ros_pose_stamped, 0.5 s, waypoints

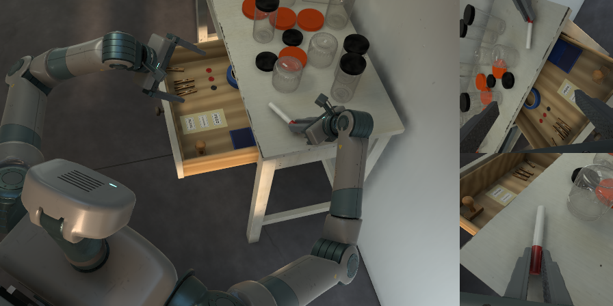R 732 -112 823, 20 61 -77, 95 -31 0, 17. L 613 178 985, 59 -30 -75, -79 0 -61, 128. Camera -58 -324 2012, 44 24 -87, 52 -85 3
right_pose: {position: {x: 0.7318, y: -0.1123, z: 0.8233}, orientation: {x: -0.762, y: -0.550, z: -0.277, w: 0.200}}
right_gripper: {position: 0.0171}
left_pose: {position: {x: 0.6126, y: 0.1779, z: 0.9855}, orientation: {x: -0.626, y: 0.696, z: -0.330, w: 0.124}}
left_gripper: {position: 0.1276}

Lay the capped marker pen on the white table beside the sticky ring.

right_pose: {position: {x: 0.7319, y: -0.1121, z: 0.8150}, orientation: {x: -0.762, y: -0.550, z: -0.277, w: 0.200}}
right_gripper: {position: 0.0000}
left_pose: {position: {x: 0.6124, y: 0.1779, z: 0.9855}, orientation: {x: -0.626, y: 0.696, z: -0.330, w: 0.124}}
